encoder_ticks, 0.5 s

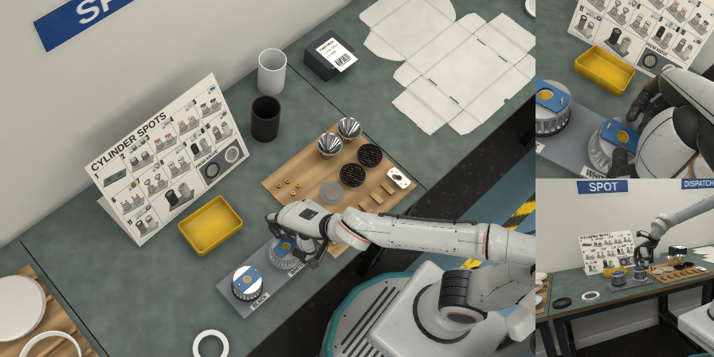R joints -25 -18 131 -29 38 38, 487 192 81, 1 18 -98, 100 -10 -1, 27, tips 23 33 155, 24 100 156, 9 62 105, -14 57 91, -31 57 82. Torso joints 325. Base. Camera 214 678 1566, 26 -36 -89, -76 -65 4
1760,1840,3535,1714,2479,2479,27,23,33,155,24,100,156,9,62,105,-14,57,91,-31,57,82,325,0,0,2048

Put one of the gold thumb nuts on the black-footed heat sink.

1772,1837,3520,1750,2490,2405,17,24,40,155,25,93,156,9,62,104,-14,57,94,-30,56,84,325,0,0,2048
